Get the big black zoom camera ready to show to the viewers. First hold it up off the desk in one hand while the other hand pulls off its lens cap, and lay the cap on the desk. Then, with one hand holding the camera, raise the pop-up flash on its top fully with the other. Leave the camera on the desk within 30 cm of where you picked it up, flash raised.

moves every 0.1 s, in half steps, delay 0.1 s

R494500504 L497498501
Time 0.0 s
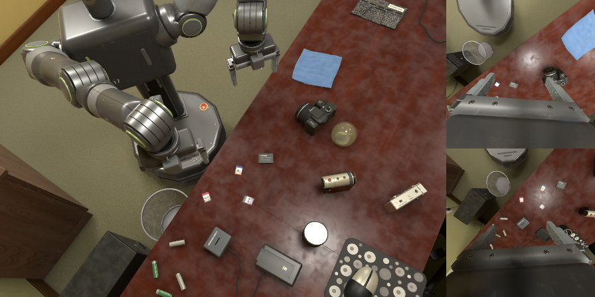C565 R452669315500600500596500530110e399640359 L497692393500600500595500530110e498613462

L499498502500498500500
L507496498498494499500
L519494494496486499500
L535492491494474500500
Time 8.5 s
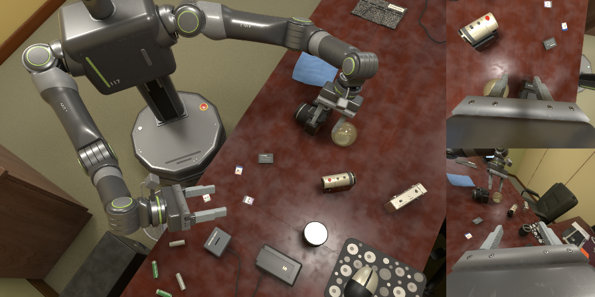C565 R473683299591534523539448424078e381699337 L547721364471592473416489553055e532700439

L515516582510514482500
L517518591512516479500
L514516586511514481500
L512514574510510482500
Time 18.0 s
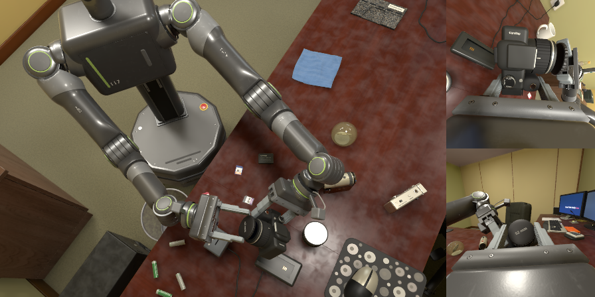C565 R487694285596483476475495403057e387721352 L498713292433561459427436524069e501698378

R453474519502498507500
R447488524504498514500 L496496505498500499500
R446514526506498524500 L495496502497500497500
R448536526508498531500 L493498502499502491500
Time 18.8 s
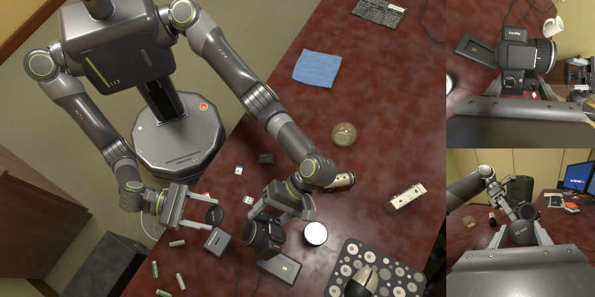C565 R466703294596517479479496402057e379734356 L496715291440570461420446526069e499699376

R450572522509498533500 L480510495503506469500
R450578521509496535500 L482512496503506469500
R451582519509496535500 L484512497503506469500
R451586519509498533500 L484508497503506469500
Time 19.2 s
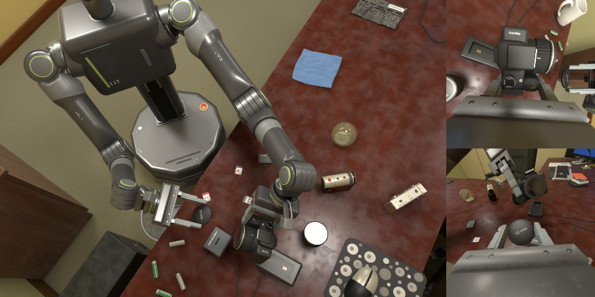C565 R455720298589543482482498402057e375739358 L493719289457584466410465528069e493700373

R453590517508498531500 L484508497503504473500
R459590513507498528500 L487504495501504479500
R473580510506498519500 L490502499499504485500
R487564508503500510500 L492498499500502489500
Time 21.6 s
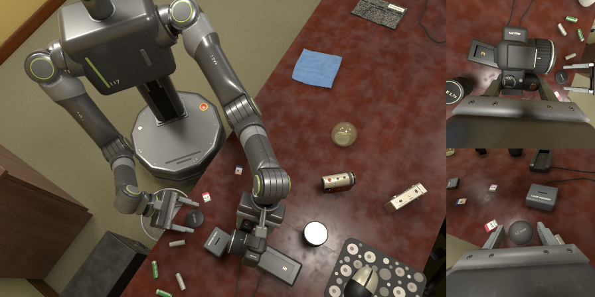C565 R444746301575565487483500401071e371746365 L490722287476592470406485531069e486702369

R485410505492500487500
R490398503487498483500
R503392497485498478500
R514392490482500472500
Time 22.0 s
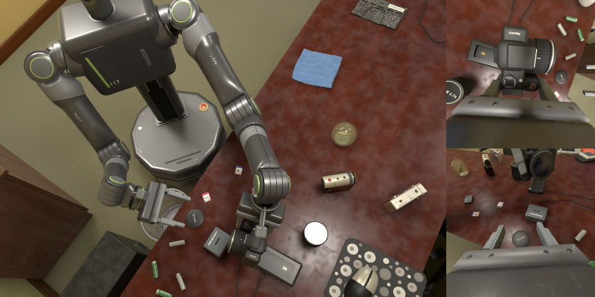C565 R442725302582555483483494402061e370743360 L490722288476592470406485531069e486702369

R535402479481502470500
R552418467481502470500
R568442458480502472500
R581464452482504472500
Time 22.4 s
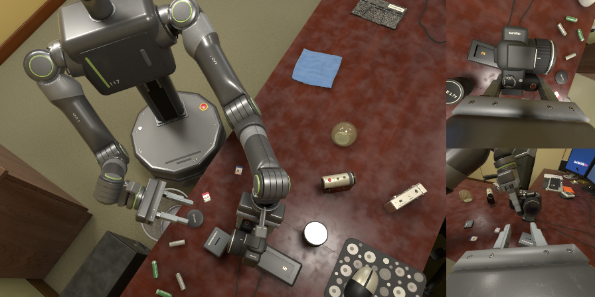C565 R451706296591533476480485403041e371738355 L490722287476592470406485531069e486702369

R588486450487504478500
R587502452489504483500
R586508461493504489500
R582512467496502492500
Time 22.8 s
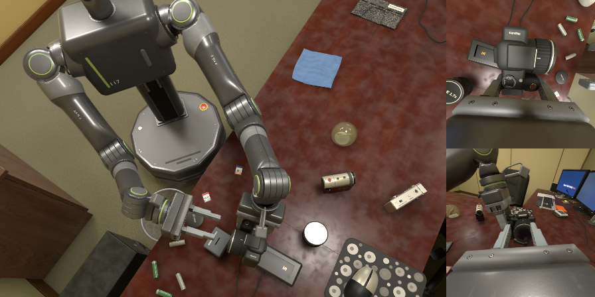C565 R471704285594517472475479405041e379730353 L490722287476592470406485531069e486702369

R568510477
R550510486
R534506493
R520504497
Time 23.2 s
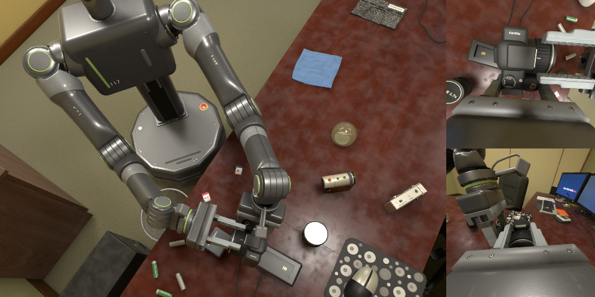C565 R485706279595514471474479406041e386718349 L490722287476592470406485531069e486702369

R509500499
hold
hold
R494496504500500500479
hold
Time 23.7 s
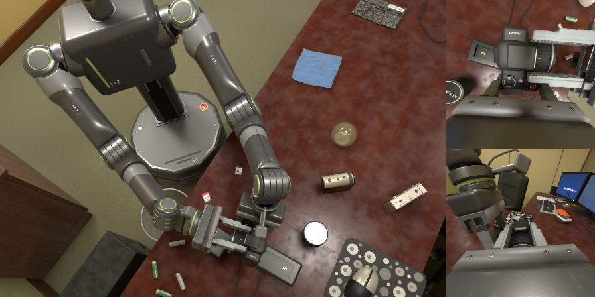C565 R488706278595515471474479406041e388715348 L490722287476592470406485531069e486702369

R496498505
hold
hold
hold
hold
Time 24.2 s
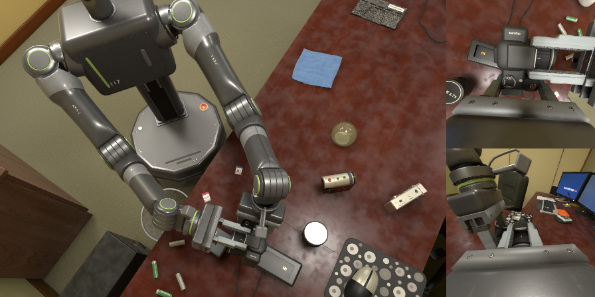C565 R488706279595515471474479406030e388715348 L490722287476592470406485531069e486702369

hold
hold
hold
R494496506
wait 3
R498482506502502507500
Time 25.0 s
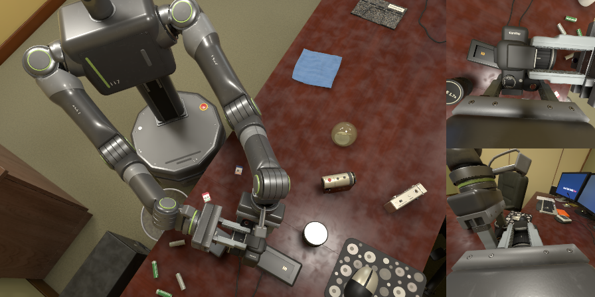C565 R488706279594514471474479406030e388715348 L490722288476592470406485531069e486702369

R500468506503504516500
R502452507505504517500
R502442507506504513500
R502442505504502512500
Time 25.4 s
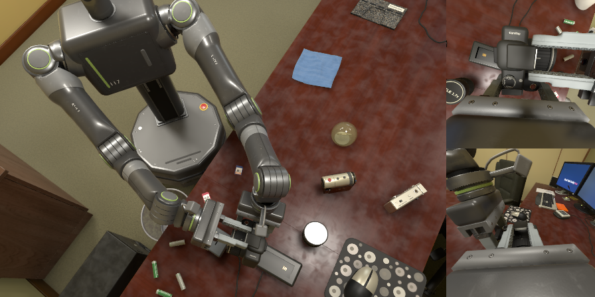C565 R489701279591527468474478406030e390711347 L490720287476592468406486531069e486701369

R499450502504502512500
R503460503505502510500
R507472505504500508500
R511482504503502503500
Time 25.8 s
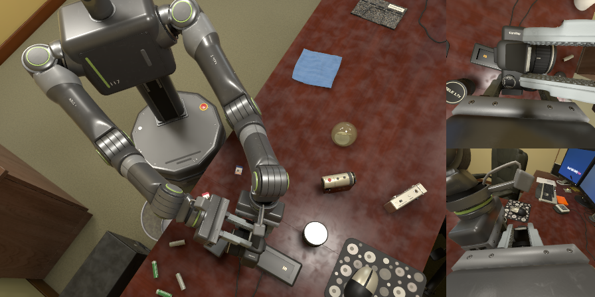C565 R491697279586540467474478406030e393699346 L490718287476592468406487532069e486701369

R511490504502502501500
R507490505501502498500
hold
hold
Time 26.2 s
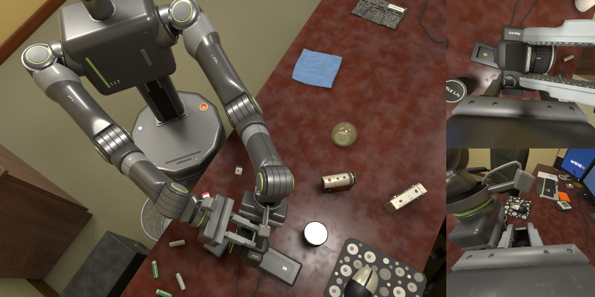C565 R493698279583545467475478406030e395693346 L491719287475591469406484530069e487700369

hold
R496498505502500494510
R492510506504502495500
R492508506
R494502506
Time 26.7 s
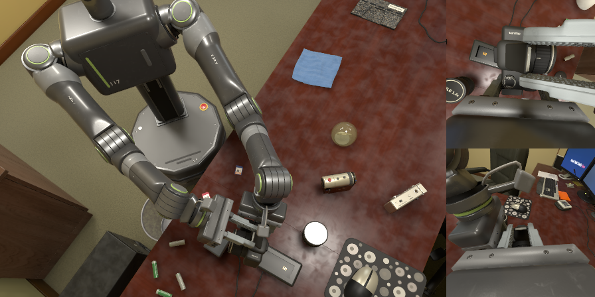C565 R492699279583544467474479406030e394695346 L490720287475592470406485530069e486701369

R486498510
R474494514
R457482519
R443474522 L499494504
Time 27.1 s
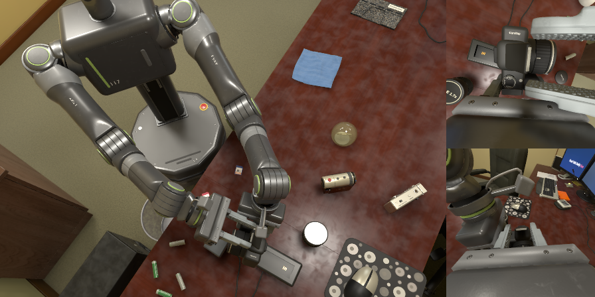C565 R490698280584543467474480406040e393700346 L490722287476592470406485531069e486702369

R438472525 L507496511498500499500
R443472524 L518498521496502499500
R455478520 L533500537496502499500
R470486513 L548500549495502496500
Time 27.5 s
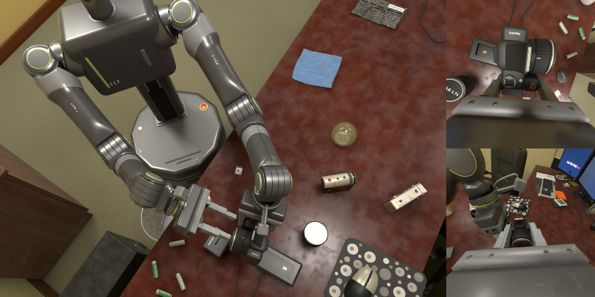C565 R478692285584543467473480406040e389710346 L492722289476592469406486532069e488703370

R483494507 L559504561495502496500
R492498504 L563504569495504496500
L565506574495504496500
L564506578496504494500
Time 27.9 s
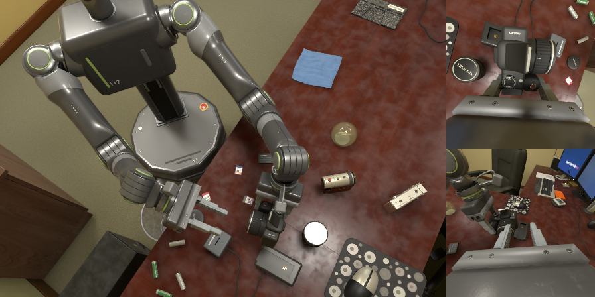C565 R474691286584543467474480406040e387712346 L505724302478592467406490534069e498711381

L559506578498506495500
L556506581498508495500
L553506583498510493500
L550508586501510492500
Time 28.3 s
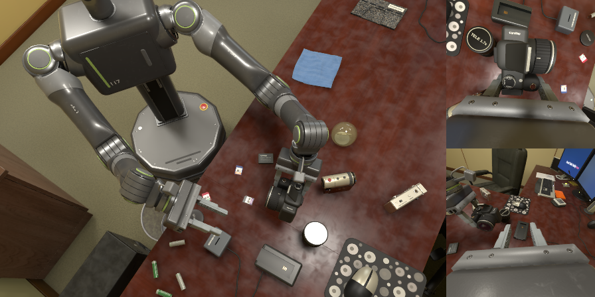C565 R474691286584543467474480406040e387712346 L519726319480592466408495538069e511715397

L547508589501510492500
L542508591503512492500
L537508594505514493500
L532508596505516493500
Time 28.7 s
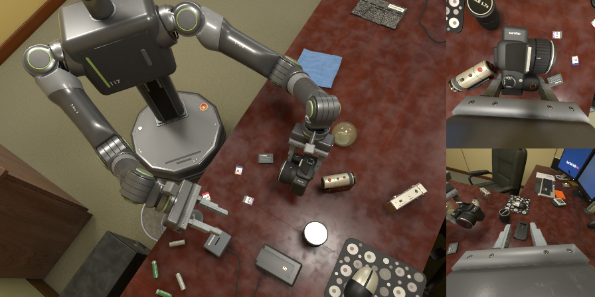C565 R474691286584543467474480406040e387712346 L530729338483593469411500546069e521716416

L524510600505518491500
L519510602507520492500
L511510601509520493500
L504510601512522491500
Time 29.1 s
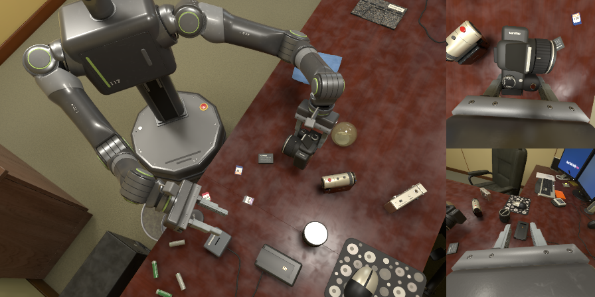C565 R474691286584543467474480406040e387712346 L536732360486596475419503558069e529711438

L496514601513524492500
L492520593513522494500
L491534567508516494500
L493542538505510498500
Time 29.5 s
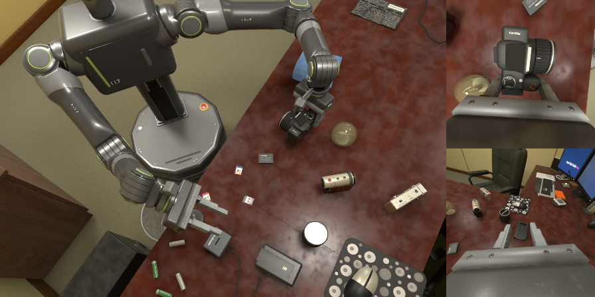C565 R474691286584543467474480406040e387712346 L536736381489598487430501572069e532698460

L496536518
L498524506500500500522
L499510504
L497500503500500500500
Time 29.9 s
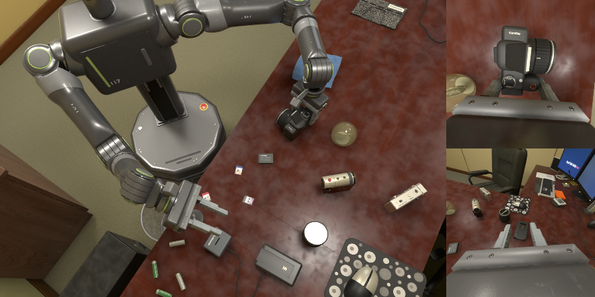C565 R474691286584544467474480406040e387711346 L536745386490599490434500575069e530699464

hold
hold
hold
hold
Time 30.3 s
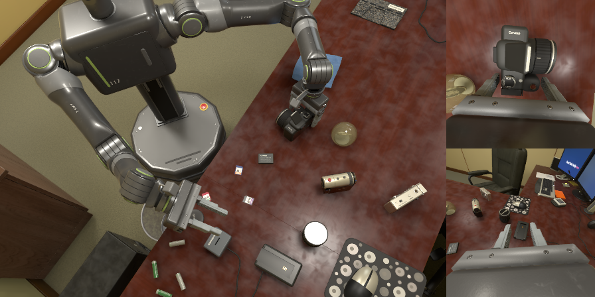C565 R474691286584544467474480406040e387711346 L536745386489599490434500575091e530700464

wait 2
L499498502
R498498499 L500498500
hold
R498498499
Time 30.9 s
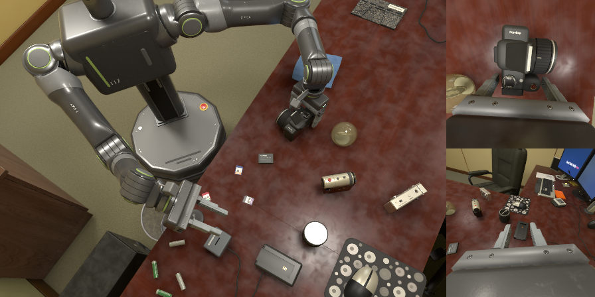C565 R474691286584543467474480406040e387711346 L536745386489599490434500575091e530700464

hold
hold
L499486504
L501472504
L502456507
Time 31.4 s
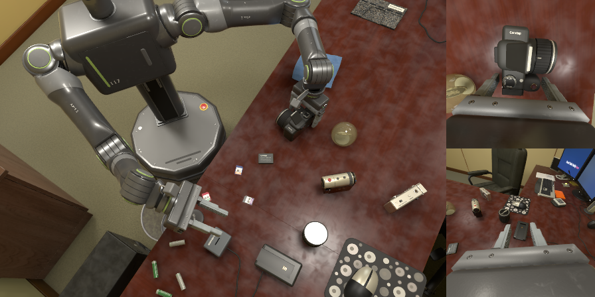C565 R474691286584544467474480406040e387711346 L536744386489599490434500575091e531699464

L504442508
L504436508
L504440508
L504452508
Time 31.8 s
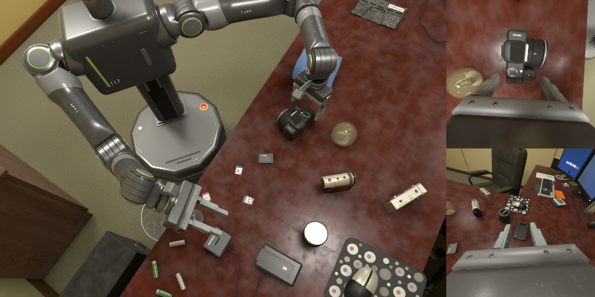C565 R474691286584543467474480406040e387711346 L537733387490599490434500575091e532688465

L502468507
L498484506
L499494504
hold
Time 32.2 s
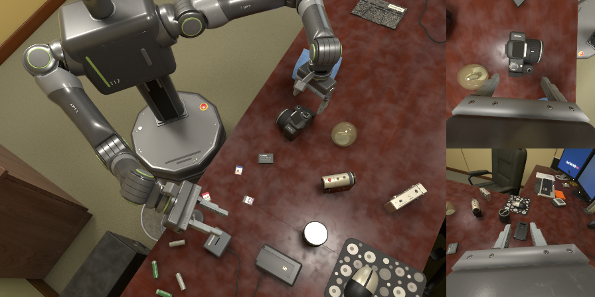C565 R474691286584543467474480406040e387711346 L538726388489599490434500575091e532681466

L497498503
hold
hold
hold
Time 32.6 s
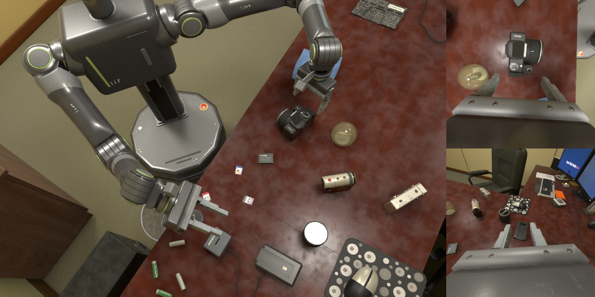C565 R474691286584543467474480406040e387711346 L538726388489599490434500575091e532681465

hold
hold
hold
hold
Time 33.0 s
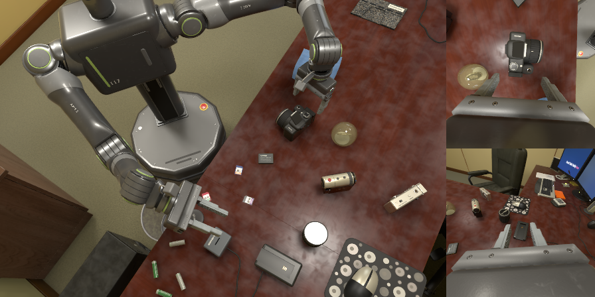C565 R474691286584543467474480406040e387711346 L538726388489599490434500575091e532681466

done
